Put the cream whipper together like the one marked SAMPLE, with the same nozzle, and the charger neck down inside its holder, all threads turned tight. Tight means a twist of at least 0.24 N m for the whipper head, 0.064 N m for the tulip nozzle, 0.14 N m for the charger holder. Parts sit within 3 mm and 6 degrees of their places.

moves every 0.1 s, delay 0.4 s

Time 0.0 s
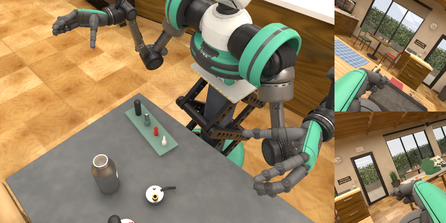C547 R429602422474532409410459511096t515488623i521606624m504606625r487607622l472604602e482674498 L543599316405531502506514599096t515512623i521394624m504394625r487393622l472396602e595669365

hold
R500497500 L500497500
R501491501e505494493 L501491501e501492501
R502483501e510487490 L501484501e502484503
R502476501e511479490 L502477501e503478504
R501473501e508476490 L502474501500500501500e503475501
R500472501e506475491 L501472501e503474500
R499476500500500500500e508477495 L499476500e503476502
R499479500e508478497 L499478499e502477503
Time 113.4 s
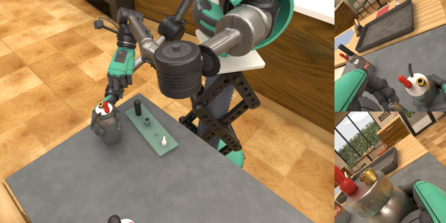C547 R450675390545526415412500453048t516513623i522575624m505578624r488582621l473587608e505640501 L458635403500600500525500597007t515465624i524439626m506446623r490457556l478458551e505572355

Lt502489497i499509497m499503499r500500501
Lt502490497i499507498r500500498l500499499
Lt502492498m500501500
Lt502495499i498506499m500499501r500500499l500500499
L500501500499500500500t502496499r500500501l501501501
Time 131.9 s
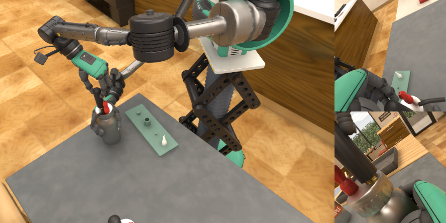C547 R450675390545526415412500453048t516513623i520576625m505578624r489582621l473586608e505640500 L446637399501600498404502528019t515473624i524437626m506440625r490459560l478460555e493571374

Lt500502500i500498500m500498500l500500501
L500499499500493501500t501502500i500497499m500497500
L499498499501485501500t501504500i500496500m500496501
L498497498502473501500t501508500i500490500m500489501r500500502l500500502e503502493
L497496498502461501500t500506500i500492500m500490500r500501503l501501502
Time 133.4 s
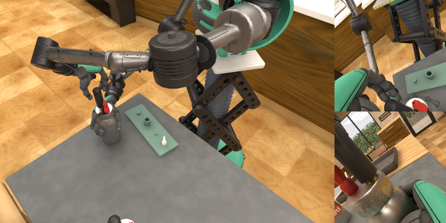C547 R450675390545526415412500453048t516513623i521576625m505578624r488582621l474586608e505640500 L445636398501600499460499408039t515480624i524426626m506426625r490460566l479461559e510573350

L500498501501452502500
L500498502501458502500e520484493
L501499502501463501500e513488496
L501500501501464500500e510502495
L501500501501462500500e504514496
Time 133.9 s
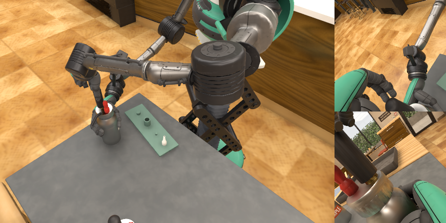C547 R450675390545526415412500453048t516513623i521576625m505578624r488582621l474586608e505640500 L445636398501600499552498415039t515480624i524426626m506426625r490460566l479461559e529568339

L500500501500461500500e497517498
L500500501500457500500
L500500501500452500500
L499499501500448500500
L499500502499446500500
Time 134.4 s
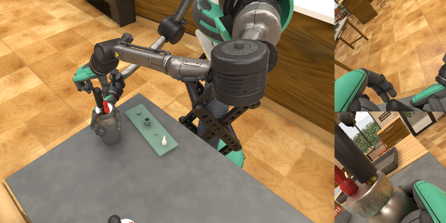C547 R450675390545526415412500453048t515513623i521576625m505578624r488582621l474586608e505640501 L446635398501600500595499469039t515480624i524426626m506426625r490460566l479461559e532569337

L499501501499445500500e456498528
L500501502500446499500e457494533
L500501501500446499500
L500501501499446498500e464499536
L501503501499448498500e469491536
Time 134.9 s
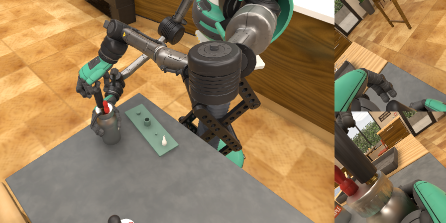C547 R450675390545526415412500453048t516513623i521576625m505578624r488582621l474586608e505640501 L445635398500600501584500555039t515480624i524426626m506426625r490460566l479461559e516570346

L500502502500452499500e475483534
Re499501500 L500502501500463499500e483483528
L500500501500475499500e490487519
L501501500500487499500
hold
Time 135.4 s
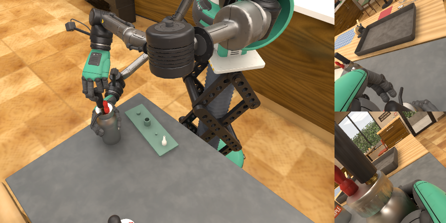C547 R450675390545526415412500453048t516513623i521576625m505578624r488582621l474586608e505639500 L445636398499600500504500600039t515480624i524426626m506426625r490460566l479461559e499566363

hold
hold
Lt500498500i500502500m500501500
Lt500493500i500508500m500507500
Lt500488500i500513500m500512500
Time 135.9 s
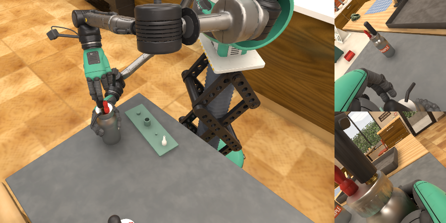C547 R450675390545526415412500453048t516513623i521576625m505578624r488582621l474586608e505639500 L445637399500600500472500596039t515480624i524426626m506426625r490460566l479461559e497563368

L499500500500501500500t500497500i500503500m500503500
Lt501488497i499506498m500505498r500500499l500500499
L500500501500501500500t503473490i497513495m499511495r500500497l501499498
Rt503541490m500486497l502498500 L500500501500502500500t505458480i497522492m499520491l501500497
L500500500500505500500t505459479i497523491m499520490r500500497l501499497
L500500499500514500500r500500497e505492495
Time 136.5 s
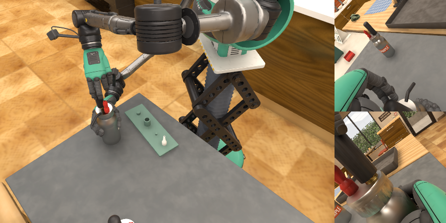C547 R450675390545526415412500453048t516513623i521576625m505578624r488582621l474586608e505639500 L445637399500600500473500596024t515473625i524434626m506434625r490460566l479461559e497563368

L500500499500525500500m499520490r500500497l500500498
L500500499500539500500r500500497l500500498
L500500499500549500500t505463481i494520492m499520491r500500497l500500498e522489474
L500500499500554500500t505465483i495519493m499518492l500499498
L500499499500556500500t504467484i495518493r500499497l500499498e534493466
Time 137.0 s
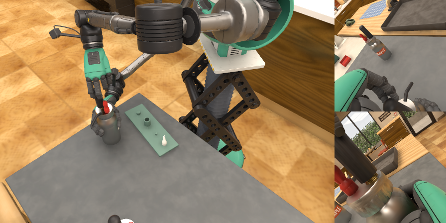C547 R450675390545526415412500453048t516513623i521576625m505578625r488582621l475586608e505640500 L445637399500600500488500599017t515468623i526437625m507436624r490460562l479460556e498561366

L500500499500557501500t504468486i497518494m498516493l500499498
L499500499500557501500t503470487i496517494
Rl500498501 L500500499500556500500t503471487i497517494m499515494r499499499l500499499
L499500499500555500500t502472488m500514494
L499500499500549501500i498517494m500513494r499498499
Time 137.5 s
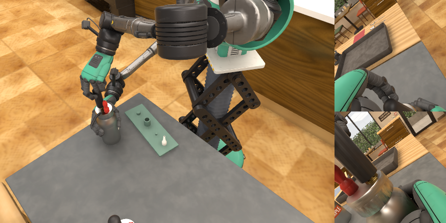C547 R450675390545526415412500453048t516513623i521576625m505578625r488582621l475586608e505639500 L446637399501600500571499570018t516468624i524436625m507436624r491459558l479459552e514557350

Rl500499500 L499500499501542501500t501471488m499514494
L499500499501538500500t501470487
L498500498500536500500
L498500498500535501500
L498500498500535501500
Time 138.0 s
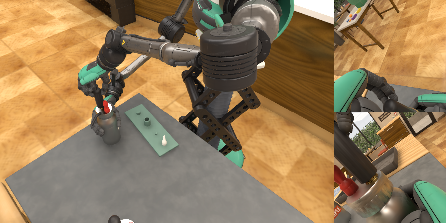C547 R450675391545526415412500453048t516513623i521576625m505577625r488582621l474587608e505639500 L446637399501600499598499482018t517469624i524436625m506436624r490458556l478458551e530562339

L498500499500538500500
L499501499500543499500
L499501500500547499500
L499501501499552500500
L500501501499556500500e459509526
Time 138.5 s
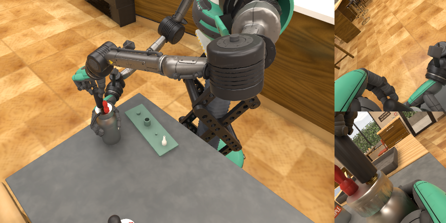C547 R450675390545526415412500453048t516514623i521576625m505578625r488582621l474587608e505639500 L445637398500600500567500426017t516468624i525436625m505436624r490457556l478458551e529567339

L500502501499557499500t500471488
L500502501499557499500e456503538
L500502501499558499500
L501501501498558499500
L501502501498557499500e471500539
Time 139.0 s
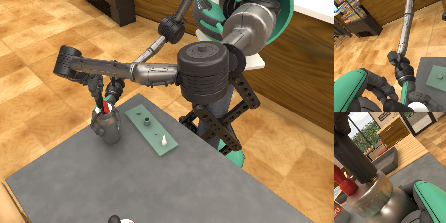C547 R450675391545526415412500453048t516514623i521576625m505578625r488582621l474587608e505640500 L445637398499600500482500402017t516468624i525436625m505436624r490457556l478458551e512573349

L501502501498556499500
L501501501498554499500
L501501500498547499500e490494519
L501501500498535499500
L501501500498522500500
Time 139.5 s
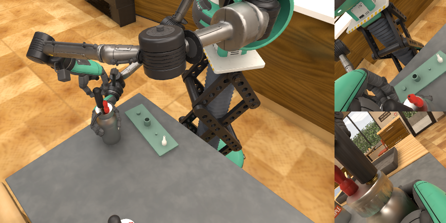C547 R450675391545526415412500453048t516514623i521576625m505578625r488582621l474587608e505640500 L445637399499600502407500464017t516469624i525436625m505437624r490457556l478458551e496573368

L501501500498510500500
hold
hold
Lt499481494i498510497m501508497
Lt500497499i500502499m500502499
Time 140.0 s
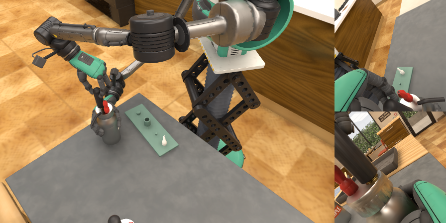C547 R450675391545526415412500453048t516513623i521576625m505578625r488582621l474587608e505640500 L445637399500600501404500526017t516469624i525436625m505437624r490457556l478458551e493571373

Lt500501500i500499500m500499500
Rt502540490l499498501 L500501500499498500500t500501500i500498500m499498500
L500500500499491500500t500501500i500498500m500498500
L500499499500482500500t500501500i500497500m500497500
Rl500499500 L500498499500469500500t500508499i500492500m500493500r500501502l500501502e504504492
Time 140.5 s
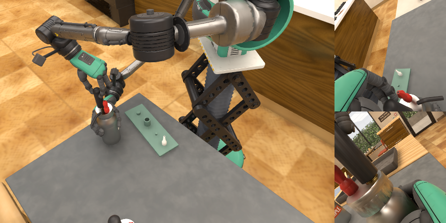C547 R450675391545526415412500453048t516514623i521576625m505578625r488582621l474587608e505640501 L445637399500600501404500527020t516471624i525436625m505436624r490457556l478458551e493571373

L500497499500458500500t500510500m501493501r500501504l501502503
L500498499501450500500t499507500i499495500r501503505l501502505e512503478
L500499498501447500500t499502500r500501506l500501503
L499499498501446500500t500499500m500499500r500500504e524501466
L499499499501446500500m500499500r500500504l500500502
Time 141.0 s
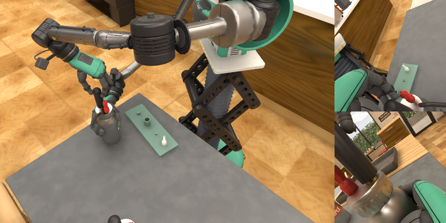C547 R450675391545526415412500453048t516513623i521576625m505577625r488582621l474587609e505640500 L445636399500600500400500494031t516476624i525429625m505431624r490458557l478459552e495573370

L500499499501446500500r500500502e536496462
L500499499501446500500r500500502
L500498498501446501500r500500501l500500502
L500498499501446501500e543492470
L501498499502448501500
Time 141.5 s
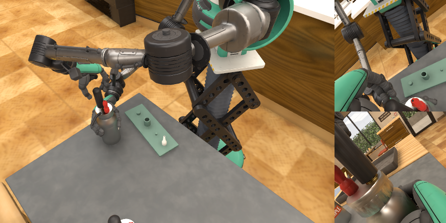C547 R450675391545526415412500453048t516513623i521576625m505577625r488582621l474587608e505640500 L445636399500600499448499415038t515480624i524426625m506427625r490460564l478460557e507573353

L501499500502450501500l501500501e533486484
L500499501501455501500
L500498502501461501500
L501500501500464500500e511494496
L501500501500464500500e508503496
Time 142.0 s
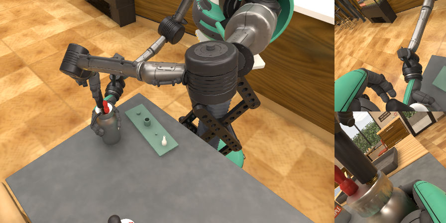C547 R450675391545526415412500453048t516514623i521576625m505577625r488582621l474587608e505640500 L445636398501600500540499408038t515480624i524426625m506426625r490460566l478461559e527569340

L501500501500463500500e503512497
Re499502503 L500500500500461500500e498516499
L500500500500456500500
L499499501500451500500
L499500501500448500500
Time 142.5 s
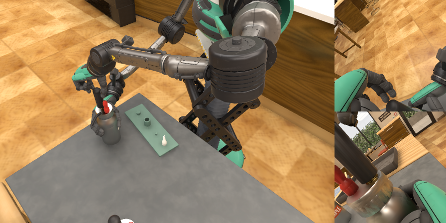C547 R450675391545526415412500453048t516514623i521576625m505577625r488582621l474587608e505640501 L445636399501600500590499457038t515480624i524426625m506426625r490460566l479461559e532567338

L499500501500446500500
L500501501499446499500e456498530
L501501501499446499500e457493533
L500500501500446499500
L501502501500446498500e466505534
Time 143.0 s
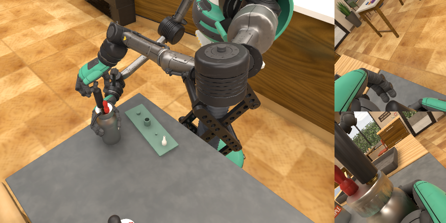C547 R450675391545526415412500453048t516514623i521576625m505577625r488582621l474587608e505640501 L445636399500600501592500539038t515480624i524426625m506426625r490460566l479461559e520570344

L501502501500448498500e470496535
L501503501500453498500e475485533
L500502501500464499500e483484528
L500500501500476499500e490489518
L500499500500488499500
